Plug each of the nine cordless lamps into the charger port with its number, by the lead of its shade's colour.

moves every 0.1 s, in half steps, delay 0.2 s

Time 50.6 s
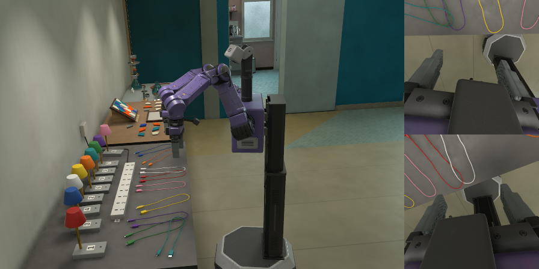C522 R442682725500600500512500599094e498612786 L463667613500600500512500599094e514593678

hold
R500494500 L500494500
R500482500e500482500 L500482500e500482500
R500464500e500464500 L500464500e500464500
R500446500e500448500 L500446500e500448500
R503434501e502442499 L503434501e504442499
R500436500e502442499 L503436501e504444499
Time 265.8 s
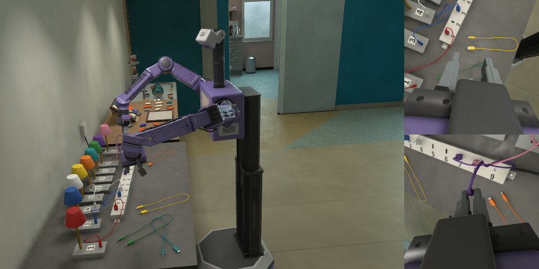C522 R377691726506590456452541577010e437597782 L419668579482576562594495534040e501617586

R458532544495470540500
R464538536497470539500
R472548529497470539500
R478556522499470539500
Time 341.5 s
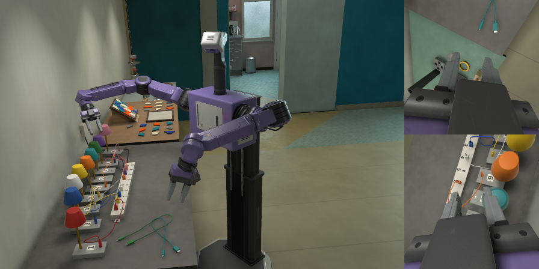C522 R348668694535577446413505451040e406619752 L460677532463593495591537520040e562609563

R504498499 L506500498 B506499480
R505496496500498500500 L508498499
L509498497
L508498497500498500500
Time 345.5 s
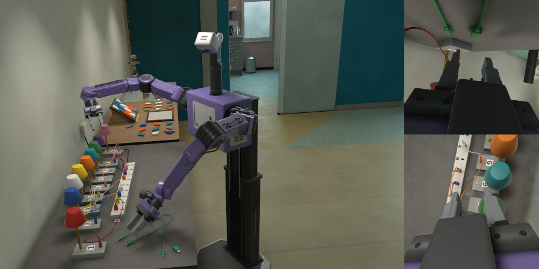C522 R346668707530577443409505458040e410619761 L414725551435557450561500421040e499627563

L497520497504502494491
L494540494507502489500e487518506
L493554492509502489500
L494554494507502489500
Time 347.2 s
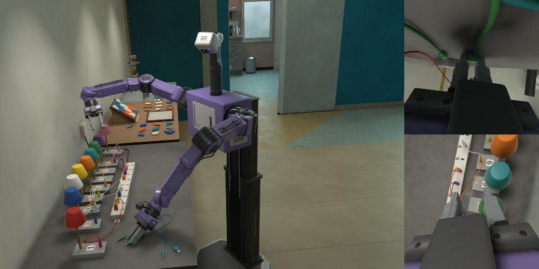C522 R346668707530577443409505458040e410619761 L413736550439564454560500420016e495634565

L501466502
L498434501500498500500
L494400502503496501500
L489376506503496501500e523404505
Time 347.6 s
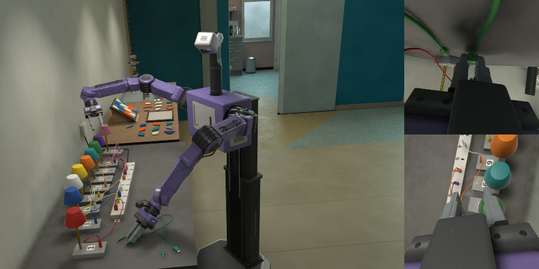C522 R346668706530577443409505458040e410619761 L412734550439564454560500420016e496632565

L488364508504494501500e527400510
L485362512504492501500
L485360512505492502500
L484360514505490502500
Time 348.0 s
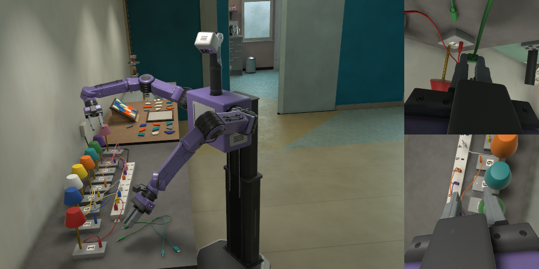C522 R346668707531577443409505458040e410619761 L411714551440565453562502422016e499618565

L484360514507490502500e528408537
L484362516509490501500
L486362515509490501500
L489364517511492501500e535428539
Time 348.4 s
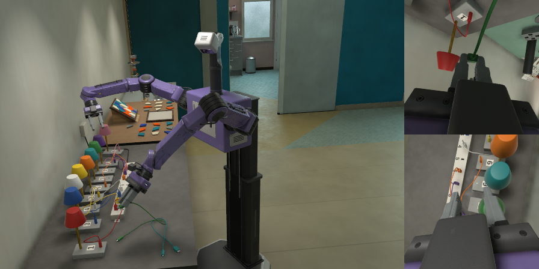C522 R346668707531577443409505458040e410619761 L408688553442566452567506426016e505599572

L489364518511492501500e539440533
L492362520513492500500e542452524
L495362521513490500500e542460517
L498362520515492499500
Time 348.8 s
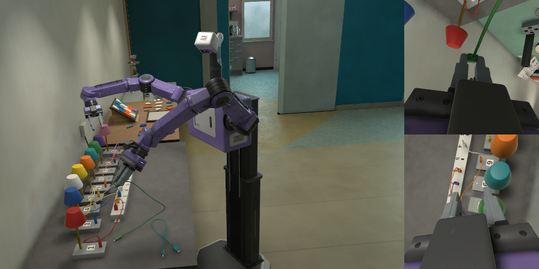C522 R346668707531577443409505458040e410619761 L406666556444568453570510430016e511588577

L501366521516492499500
L505366521518492498500
L509366525520492497500
L514366527522494497500e523488507
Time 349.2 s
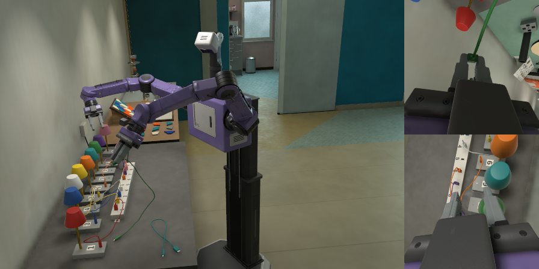C522 R346668707530577443409505458040e410619761 L406646559446572456573515434016e516584579

L517366530524494496500e517490507
L523368530528496495500
L528370533532496493500
L537376534535496492500
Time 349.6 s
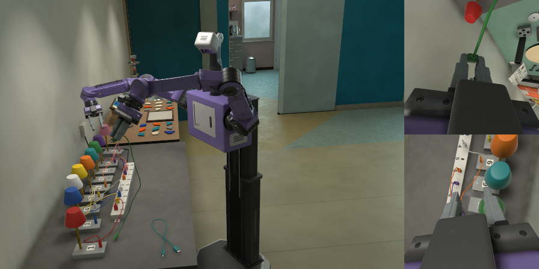C522 R346668707530577443409505458040e410619761 L408624563449578463576522439016e520581580

L545382537541496490500
L552400539543496489500
L556422540547496488500
L555452536545496489500
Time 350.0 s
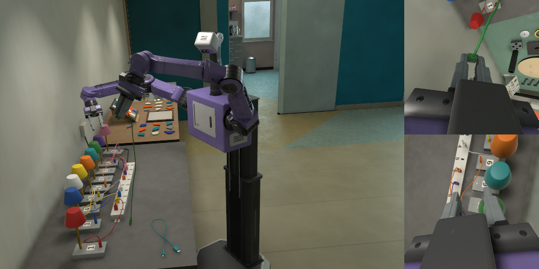C522 R346668707530577443409505458040e410619761 L414603569453586479579530446016e521579583

L550478534541496490500
L536496525531498491500
hold
hold
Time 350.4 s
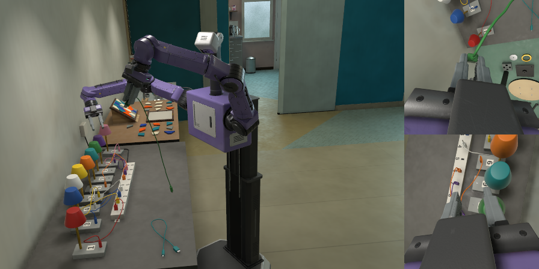C522 R346668706530577443409505458040e410619761 L424595576459591502582538457016e523578583

hold
hold
hold
hold
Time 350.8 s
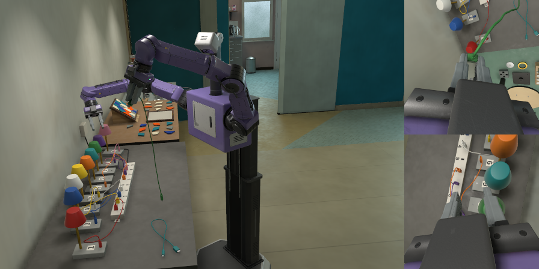C522 R346668707530577443409505458040e410619761 L425595577460592505582538458016e523579582

hold
hold
hold
hold
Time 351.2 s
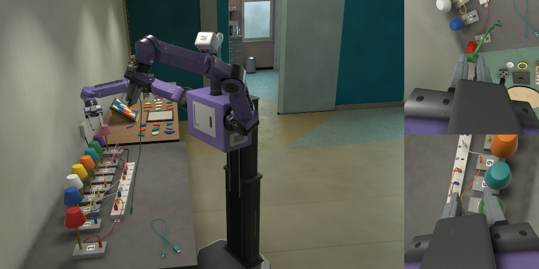C522 R346668706530577443409505458040e410619761 L425596576460592505582538458016e523579582

hold
hold
hold
hold
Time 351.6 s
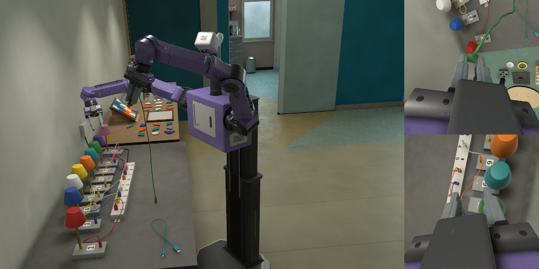C522 R346668707530577443409505458040e410619761 L425596576460592505582538458016e523579582

hold
hold
hold
hold
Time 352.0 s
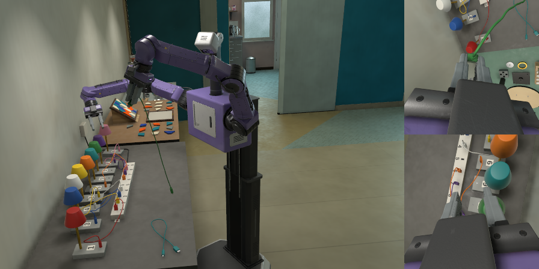C522 R346668707530577443409505458040e410619761 L425596576460592505582538458016e523579582

hold
hold
hold
hold
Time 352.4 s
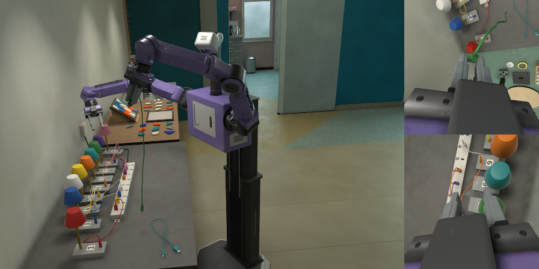C522 R346668707530577443409505458040e410619761 L425596576460592505582538458016e523579582

hold
hold
hold
hold
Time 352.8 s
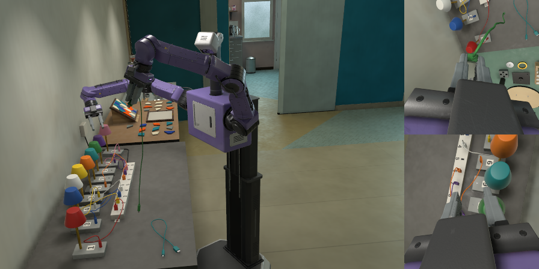C522 R346668707530577443409505458040e410619761 L425596576460592505582538458016e523579582

hold
hold
hold
hold
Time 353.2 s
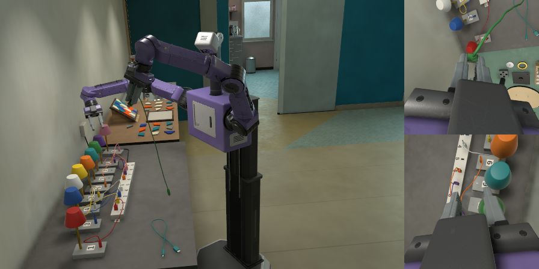C522 R346668707530577443409505458040e410619761 L425596576460592505582538458016e523579582

hold
hold
hold
hold
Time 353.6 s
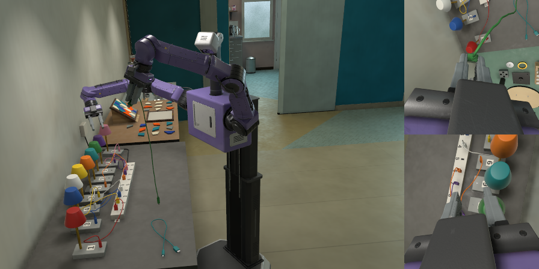C522 R346668707530577443409505458040e410619761 L425596576460592505582538458016e523579582

hold
hold
hold
hold
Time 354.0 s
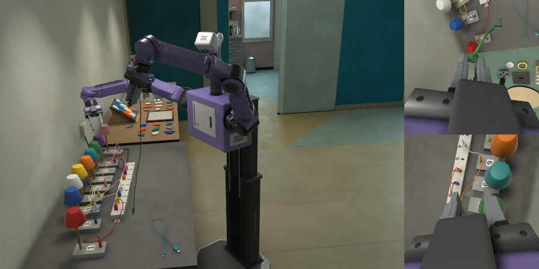C522 R346668707530577443409505458040e410619761 L425596576460592505582538458016e523579582

hold
hold
hold
hold
